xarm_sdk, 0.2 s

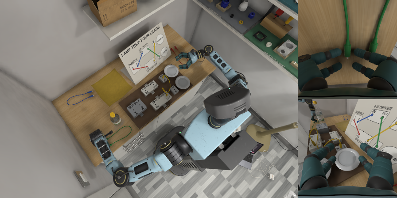R 510 -273 154, 39 86 -34, 91 -42 -2, 60, tips 19 -38 131, 19 38 131, -19 38 131, -19 -38 131. L 424 508 -3, 1 7 -100, -100 10 0, 23, tips 19 20 109, 19 -20 109, -19 -20 109, -19 19 109. Base. Camera 104 354 1260, 27 -23 -94, -63 -77 0
right.set_servo_cartesian([509.6, -273.2, 153.5, -176.6, -70.1, 61.9])
right.set_gripper_position(453)
right.move_thumb(18.6, -37.8, 131.0)
right.move_index(18.6, 37.9, 131.3)
right.move_middle(-18.6, 37.8, 131.2)
right.move_ring(-18.6, -37.6, 131.2)
left.set_servo_cartesian([423.8, 508.5, -2.8, 179.9, 3.9, -95.5])
left.set_gripper_position(178)
left.move_thumb(18.6, 20.0, 109.0)
left.move_index(18.6, -19.6, 108.9)
left.move_middle(-18.6, -19.5, 108.5)
left.move_ring(-18.6, 19.2, 109.4)
base.move(0.0, 0.0, 0.0)

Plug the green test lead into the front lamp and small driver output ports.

right.set_servo_cartesian([509.7, -273.2, 153.5, -176.7, -70.2, 61.9])
right.set_gripper_position(458)
right.move_thumb(18.6, -38.1, 131.0)
right.move_index(18.6, 38.3, 131.3)
right.move_middle(-18.6, 38.4, 131.2)
right.move_ring(-18.6, -37.7, 131.2)
left.set_servo_cartesian([423.6, 507.8, -8.0, 180.0, 3.9, -95.7])
left.set_gripper_position(179)
left.move_thumb(18.6, 20.0, 109.7)
left.move_index(18.6, -19.8, 109.6)
left.move_middle(-18.6, -19.6, 108.4)
left.move_ring(-18.6, 19.1, 109.5)
base.move(0.0, 0.2, 0.0)
